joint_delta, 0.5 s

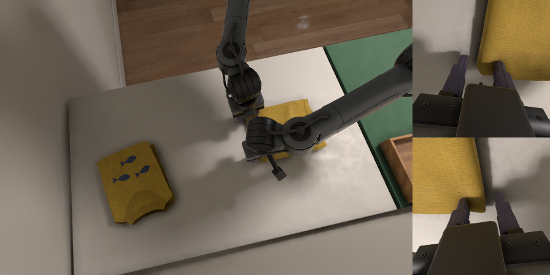R joints -3 0 -38 78 -32 -78 6, 247 28 26, -15 7 -99, 88 -45 -17, 44. L joints -5 6 -17 83 -34 -86 -66, 313 151 31, -15 8 -98, -87 46 17, 44. Torso joints 786. Base. Camera 554 201 764, -20 -27 -94, -74 67 -3

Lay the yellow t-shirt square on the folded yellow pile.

R504502492489506512500500 L501502496496502507501500 B500500500
